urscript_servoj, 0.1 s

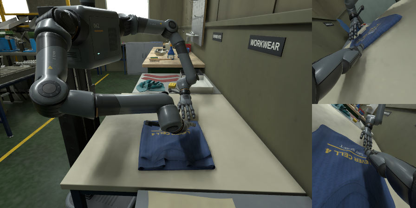R joints 25 47 -45 97 89 -49 -58, 510 -102 822, 6 18 -98, 13 97 19, 28, tips 58 103 74, 33 142 97, 6 153 101, -22 144 97. L joints 74 59 -124 83 -147 -29 -141, 472 190 786, 10 -22 -97, -34 91 -24, 28, tips 58 -103 74, 33 -143 97, 6 -153 102, -22 -144 97. Torso joints 731. Base. Camera 639 -751 1268, -31 87 -39, 94 34 -1
servoj([0.4298, 0.8123, -0.7826, 1.6872, 1.5473, -0.8507, -1.0122]) # right
rq_move(181) # right
set_thumb([0.058, 0.103, 0.074]) # right
set_index([0.033, 0.142, 0.097]) # right
set_middle([0.006, 0.153, 0.101]) # right
set_ring([-0.022, 0.144, 0.097]) # right
servoj([1.2950, 1.0251, -2.1672, 1.4525, -2.5635, -0.5003, -2.4548]) # left
rq_move(180) # left
set_thumb([0.058, -0.103, 0.074]) # left
set_index([0.033, -0.143, 0.097]) # left
set_middle([0.006, -0.153, 0.102]) # left
set_ring([-0.022, -0.144, 0.097]) # left
set_torso([0.731])
set_base([0.000, 0.000, 0.0000])

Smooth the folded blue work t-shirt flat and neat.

servoj([0.4364, 0.7615, -0.8058, 1.6460, 1.5233, -0.8243, -1.0230]) # right
set_middle([0.006, 0.152, 0.101]) # right
servoj([1.2622, 0.9985, -2.1463, 1.4158, -2.5594, -0.5090, -2.4619]) # left
rq_move(179) # left
set_thumb([0.057, -0.103, 0.074]) # left
set_base([0.000, 0.000, 0.0003])
